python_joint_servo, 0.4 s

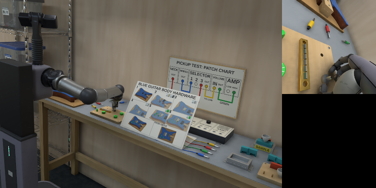R joints 119 101 55 109 -72 -58 -45, 399 -337 16, 0 0 -100, 69 73 0, 17, tips 14 19 91, 14 60 91, 5 37 62, -8 33 56. Torso joints 774. Base. Camera -936 -1417 655, 80 52 -28, 56 -82 8
arm.servo_j([2.084, 1.768, 0.958, 1.910, -1.262, -1.005, -0.781])
arm.gripper.move(0.017)
arm.move_thumb(0.014, 0.019, 0.091)
arm.move_index(0.014, 0.060, 0.091)
arm.move_middle(0.005, 0.037, 0.062)
arm.move_ring(-0.008, 0.033, 0.056)
torso.move(0.774)
base.move(0.000, 0.000, 0.000)

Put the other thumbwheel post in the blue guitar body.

arm.servo_j([2.084, 1.762, 0.952, 1.902, -1.252, -1.002, -0.798])
arm.gripper.move(0.010)
arm.move_thumb(0.015, 0.024, 0.091)
arm.move_index(0.014, 0.056, 0.091)
